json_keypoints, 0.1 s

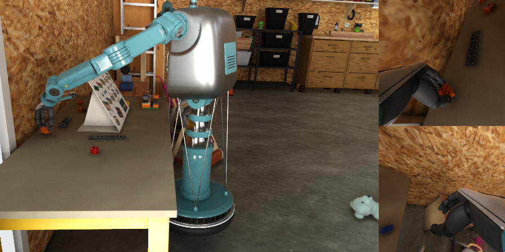R 500 -329 1099, 0 0 -100, 100 -9 0, 40, tips 15 19 124, 21 74 125, 4 74 125. L 471 595 756, 0 0 -100, -99 13 0, 26, tips 15 -26 124, 21 -67 125, 4 -67 125. Base. Camera -623 1560 1223, 38 -87 -31, -91 -41 5
{"right": {"points": [500.2, -328.7, 1218.8, 470.4, -326.5, 1098.7, 530.3, -331.6, 1098.8], "thumb": [14.7, 19.1, 124.0], "index": [20.8, 74.1, 125.4], "middle": [4.2, 74.3, 125.2]}, "left": {"points": [471.0, 594.9, 876.1, 448.0, 597.8, 756.2, 493.6, 591.7, 756.1], "thumb": [15.1, -26.3, 123.9], "index": [21.0, -67.1, 125.0], "middle": [4.4, -67.3, 125.0]}, "base": [0.0, 0.0, 0.000]}

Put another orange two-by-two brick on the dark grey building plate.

{"right": {"points": [500.1, -328.8, 1218.8, 470.3, -326.5, 1098.8, 530.3, -331.7, 1098.9], "thumb": [14.8, 18.4, 124.0], "index": [20.7, 74.3, 125.5], "middle": [4.5, 74.4, 125.2]}, "left": {"points": [471.2, 595.2, 900.6, 455.4, 596.9, 780.6, 486.6, 592.8, 780.6], "thumb": [16.9, -47.1, 117.2], "index": [20.3, -52.8, 120.9], "middle": [4.3, -59.1, 122.4]}, "base": [0.0, -0.1, 0.000]}
